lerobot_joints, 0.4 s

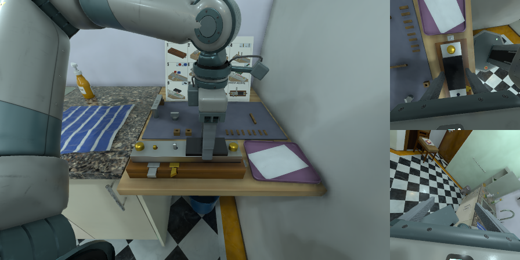R joints 147 -7 0 117 118 -75 36, -145 -2 443, -37 78 -51, 60 61 52, 128. L joints 130 33 -99 127 124 -82 21, 403 112 76, 0 0 -100, -93 -38 0, 66. Torso joints 529. Base. Head 22 39. Camera 132 34 350, 72 30 -63, 38 -92 0
{"right_j1.pos": 146.7, "right_j2.pos": -6.9, "right_j3.pos": 0.3, "right_j4.pos": 116.7, "right_j5.pos": 118.3, "right_j6.pos": -75.1, "right_j7.pos": 35.7, "right_grip.pos": 100, "left_j1.pos": 129.5, "left_j2.pos": 33.0, "left_j3.pos": -99.0, "left_j4.pos": 126.7, "left_j5.pos": 124.2, "left_j6.pos": -82.2, "left_j7.pos": 20.8, "left_grip.pos": 52, "t1.pos": 529.3, "forward.pos": 0.0, "left.pos": 0.0, "turn_left.pos": 0.0, "pan.pos": 22.4, "tilt.pos": 38.8}

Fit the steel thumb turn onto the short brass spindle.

{"right_j1.pos": 146.6, "right_j2.pos": -6.9, "right_j3.pos": 0.3, "right_j4.pos": 116.8, "right_j5.pos": 118.3, "right_j6.pos": -75.1, "right_j7.pos": 35.7, "right_grip.pos": 100, "left_j1.pos": 130.2, "left_j2.pos": 34.0, "left_j3.pos": -98.2, "left_j4.pos": 124.7, "left_j5.pos": 125.5, "left_j6.pos": -84.5, "left_j7.pos": 18.6, "left_grip.pos": 52, "t1.pos": 529.4, "forward.pos": 0.0, "left.pos": 0.1, "turn_left.pos": 0.0, "pan.pos": 22.4, "tilt.pos": 38.8}
